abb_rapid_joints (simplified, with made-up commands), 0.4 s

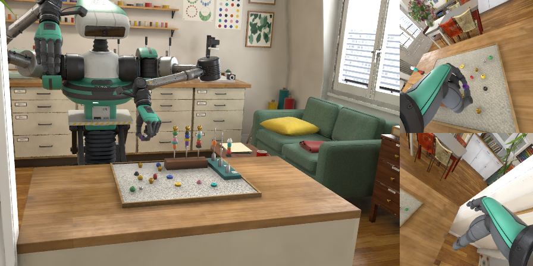R joints 110 40 -67 87 -107 97 -138, 575 -176 424, 0 0 -100, 100 0 0, 96, tips 15 -12 123, 21 106 124, 4 106 125, -13 107 122, -28 104 102. L joints 106 53 -109 136 49 -82 116, 435 124 136, 7 -17 -98, -91 -41 0, 3, tips 18 -33 106, 18 -58 108, 7 -44 65, -10 -42 58, -21 -41 52. Torso joints 285. Base. Camera 1923 -144 563, -92 30 -25, 30 95 5
T_ROB_R: MoveAbsJ [110.2,40.2,-67.3,86.7,-107.4,96.7,-137.9], v10, fine, tool0;
T_ROB_R: g_MoveTo 96.0;
T_ROB_R: Set_thumb [14.9,-12.0,123.1];
T_ROB_R: Set_index [21.1,105.7,124.2];
T_ROB_R: Set_middle [3.9,106.3,125.3];
T_ROB_R: Set_ring [-12.5,106.7,121.6];
T_ROB_R: Set_little [-28.2,104.4,102.2];
T_ROB_L: MoveAbsJ [106.2,53.5,-109.0,135.8,48.7,-82.2,116.2], v10, fine, tool0;
T_ROB_L: g_MoveTo 3.0;
T_ROB_L: Set_thumb [17.8,-33.3,105.8];
T_ROB_L: Set_index [18.3,-58.3,107.9];
T_ROB_L: Set_middle [6.7,-44.4,64.6];
T_ROB_L: Set_ring [-9.9,-41.7,58.0];
T_ROB_L: Set_little [-21.5,-41.3,52.4];
Set_torso [285.1];
Set_base [0.0,0.0,0.0];

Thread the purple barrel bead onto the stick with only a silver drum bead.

T_ROB_R: MoveAbsJ [110.0,40.3,-67.4,86.9,-107.5,96.6,-137.8], v10, fine, tool0;
T_ROB_L: MoveAbsJ [112.5,68.1,-105.4,136.7,56.7,-87.3,109.9], v300, fine, tool0;
T_ROB_L: g_MoveTo 0.5;
T_ROB_L: Set_thumb [18.0,-35.4,104.3];
T_ROB_L: Set_index [19.2,-53.6,105.4];
T_ROB_L: Set_middle [6.7,-44.4,64.5];
T_ROB_L: Set_ring [-9.9,-41.8,57.8];
T_ROB_L: Set_little [-20.7,-40.5,53.0];
Set_torso [287.1];
